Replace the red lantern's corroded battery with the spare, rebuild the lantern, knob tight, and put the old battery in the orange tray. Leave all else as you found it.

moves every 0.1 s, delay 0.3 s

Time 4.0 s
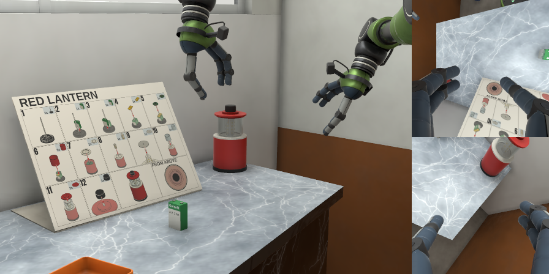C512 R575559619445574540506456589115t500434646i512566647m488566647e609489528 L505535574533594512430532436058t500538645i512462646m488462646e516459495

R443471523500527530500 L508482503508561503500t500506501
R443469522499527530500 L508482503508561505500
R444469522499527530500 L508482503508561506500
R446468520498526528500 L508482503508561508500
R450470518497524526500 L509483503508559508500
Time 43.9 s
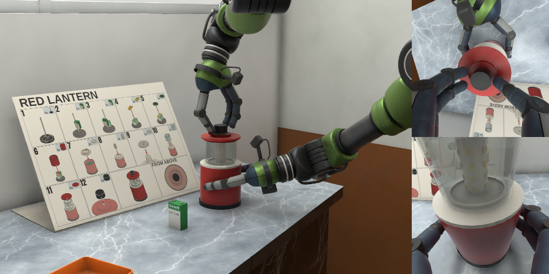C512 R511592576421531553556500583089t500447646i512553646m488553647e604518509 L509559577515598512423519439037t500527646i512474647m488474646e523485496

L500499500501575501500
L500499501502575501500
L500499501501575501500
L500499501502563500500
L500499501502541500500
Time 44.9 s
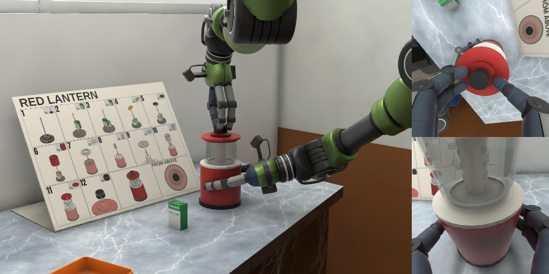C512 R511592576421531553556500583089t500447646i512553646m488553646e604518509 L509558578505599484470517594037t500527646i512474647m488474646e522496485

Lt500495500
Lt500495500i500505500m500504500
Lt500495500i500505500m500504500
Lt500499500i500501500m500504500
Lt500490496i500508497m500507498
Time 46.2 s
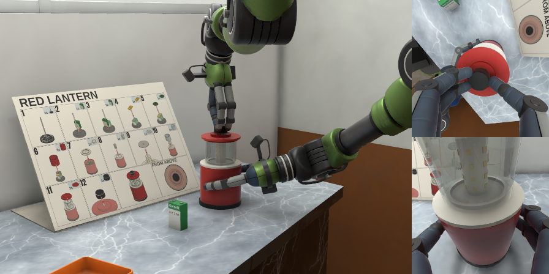C512 R511592576421531553556500583089t500447646i512553646m488553646e604518509 L509558578506598484466517592024t500520645i512480646m488480646e522496485

L499500496499424501500t500479491i500517494m500515494
L500499496499424501500
L500499496499423501500
L501499496499423501500t500479491m500516495
L501499496499423501500
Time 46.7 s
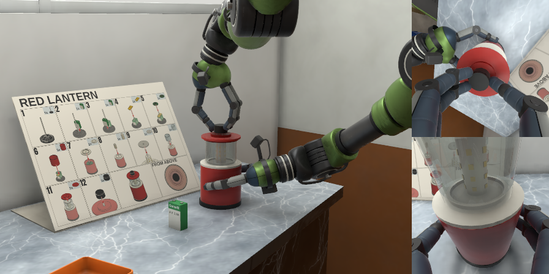C512 R511592576421531553556500583089t500447646i512553646m488553646e604518509 L509559577518598496405518525023t500520644i512481646m488480646e524492489

L501499496499424500500
L502499497499424500500
L502499497499424500500
L502499498499423499500
L502499498499423499500
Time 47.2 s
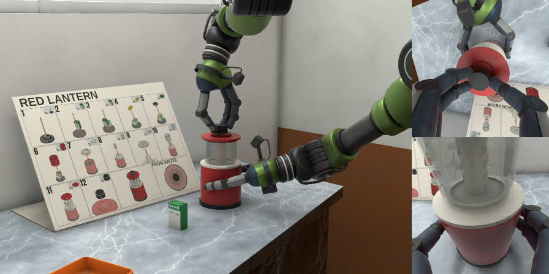C512 R511592576421531553556500583089t500447646i512553646m488553646e604518509 L509558577514598512425518436023t500520644i512481646m488481646e523484497

L502499498499423499500
L502499499499424499500
L501500499500424499500
L501499500500423499500t500480492m500514495
L500500500501423498500
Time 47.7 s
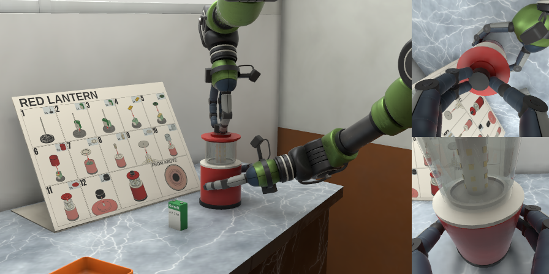C512 R511592576421531553556500583089t500447646i512553646m488553646e604518509 L509558577496598518519519404023t500520644i512481646m488481646e519479500

L500499500501423498500
L500500500501423498500
L499500500501423499500
L499500500501423499500
L498500500501423499500
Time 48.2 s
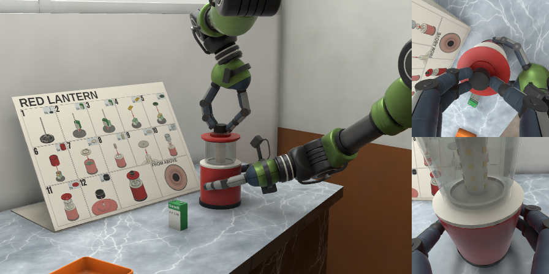C512 R511592576421531553556500583089t500447646i512553646m488553646e604518509 L510558577482598505593519470023t500520644i512481646m488481646e518486494

L498500500501423499500
L498500500501423500500
L498500500501428500500
L498500500502447500500
L499500499
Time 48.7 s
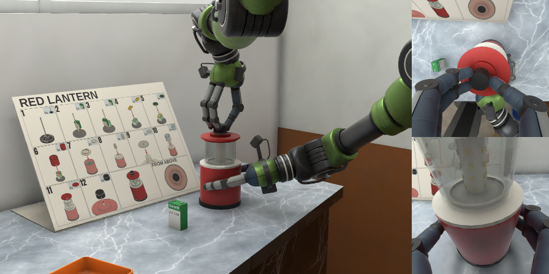C512 R511592576421531553556499583089t500447646i512553646m488553646e604518509 L509558577489598486564518575023t500520644i512481646m488481646e519494487

L500500498501488501500
L500500498
hold
hold
Lt500490497i500508498m500507498
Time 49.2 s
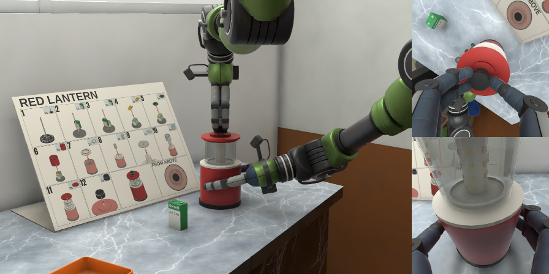C512 R511592576421531553556500583089t500447646i512553646m488553646e604518509 L509558578500598483503517598023t500520644i512481646m488481646e521496484

Lt500501500i500501500m500501500
Lt500501500i500499500m500499500
Lt500502500i500497500m500497500
Lt500503500i500496500m500496500
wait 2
Li500498500m500498500
L501499499501513500500t500501500i500498500m500498500
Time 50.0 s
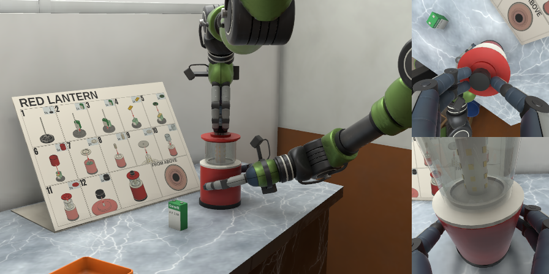C512 R511592576421531553556500583089t500447646i512553646m488553646e604518509 L509558578500598483502517598030t500524645i512478646m488478646e521496484

L501499498501536500500i500498500
L502499497501558499500t500501500
L502499498502572499500m500499500
L502499499502576498500t500501500
L501499498502578498500
